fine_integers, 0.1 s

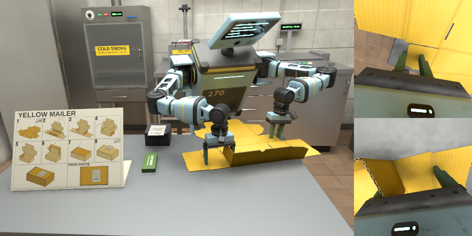R 576 -197 15, 3 0 -100, -2 -100 0, 101. L 429 150 15, 1 -10 -99, -3 -99 10, 31. Base. Camera 1451 -528 583, -91 16 -37, 19 98 -4
57622,-19676,1516,-31381,359,-456,10082,42870,15049,1486,30394,-391,97,3115,0,0,0

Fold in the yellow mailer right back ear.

57621,-19778,69,-31434,388,-58,10047,43073,14494,2793,30081,-389,119,3036,9,-8,-1
